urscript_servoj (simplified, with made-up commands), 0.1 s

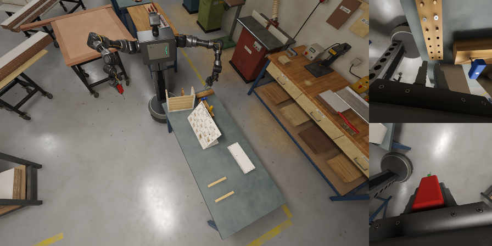R joints 144 41 -141 95 -77 36 -96, 505 -425 507, 0 0 -100, 72 -69 0, 42. L joints 92 72 -124 96 -52 20 11, 389 473 166, -7 -39 -92, 98 -22 2, 16. Torso joints 869. Base. Camera 1526 -146 1575, -45 15 -88, 26 96 4
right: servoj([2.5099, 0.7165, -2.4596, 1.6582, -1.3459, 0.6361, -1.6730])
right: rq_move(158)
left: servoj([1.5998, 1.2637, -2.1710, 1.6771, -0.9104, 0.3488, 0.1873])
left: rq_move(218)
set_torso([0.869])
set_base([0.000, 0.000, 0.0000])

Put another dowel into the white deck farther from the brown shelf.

right: servoj([2.5108, 0.7182, -2.4587, 1.6625, -1.3455, 0.6340, -1.6698])
right: rq_move(180)
left: servoj([1.4355, 1.2505, -2.1325, 1.5827, -0.8365, 0.3129, 0.1027])
set_torso([0.871])
set_base([0.000, 0.000, 0.0003])
